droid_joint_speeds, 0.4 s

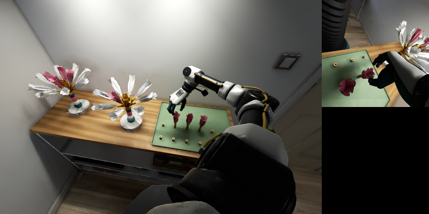R joints -1 71 84 108 -79 -82, 348 -506 972, 0 0 -100, 32 95 0, 43, tips 15 18 124, 24 76 126, 7 76 125, -10 40 66, -21 39 59. Torso joints 448. Base. Head -46 46. Camera 47 -65 1552, 49 -50 -72, -72 -70 0

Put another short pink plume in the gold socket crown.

[0.12, -0.27, -0.15, -0.27, -0.10, -0.09, 0.58, 0.000, -0.004, 0.000, 0.000, -0.001, 0.000, 0.000, -0.002, -0.001, 0.000, 0.000, 0.003, -0.001, -0.003, 0.000, 0.000, 0.000, 0.000, 0.000, 0.00, 0.00]
